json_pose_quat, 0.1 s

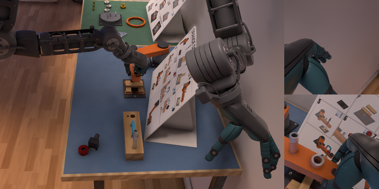R -46 91 870, -18 0 -98, -1 100 0, 21, tips 16 22 124, 15 71 125, 7 45 63, -10 43 56. L 585 240 1116, 26 -9 -96, -37 -93 -1, 96, tips 15 12 123, 21 -106 124, 4 -106 125, -13 -107 122. Camera 957 -28 1628, -75 11 -65, 9 99 7
{"right": {"position": [-0.046, 0.091, 0.870], "rotation": [0.090, 0.004, -0.996, 0.001], "gripper": 0.021, "thumb": [0.016, 0.022, 0.124], "index": [0.015, 0.071, 0.125], "middle": [0.007, 0.045, 0.063], "ring": [-0.010, 0.043, 0.056]}, "left": {"position": [0.585, 0.240, 1.116], "rotation": [0.021, 0.972, -0.187, 0.138], "gripper": 0.096, "thumb": [0.015, 0.012, 0.123], "index": [0.021, -0.106, 0.124], "middle": [0.004, -0.106, 0.125], "ring": [-0.013, -0.107, 0.122]}}

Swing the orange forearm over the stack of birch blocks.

{"right": {"rotation": [0.088, 0.005, -0.996, 0.000], "gripper": 0.007, "thumb": [0.016, 0.028, 0.123], "index": [0.015, 0.066, 0.124], "ring": [-0.010, 0.043, 0.055]}, "left": {"position": [0.586, 0.240, 1.116]}}
